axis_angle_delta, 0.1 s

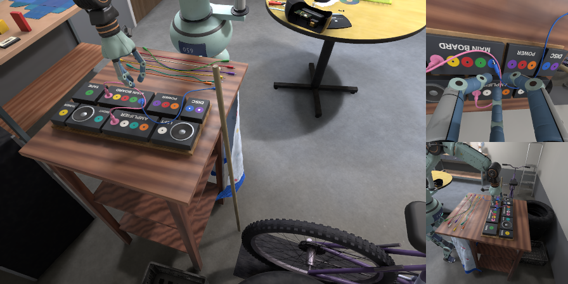R 588 13 996, 6 19 -98, 37 91 20, 20, tips 0 -18 147, 16 9 147, -16 9 147. Base. Camera 1146 456 1478, -60 -21 -77, -27 96 -5

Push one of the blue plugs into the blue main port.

gripper: 2.0; thumb: 0.0 0.0 0.0; index: 0.0 0.0 0.0; middle: 0.0 0.0 0.0
base: 0.0 0.0 0.0
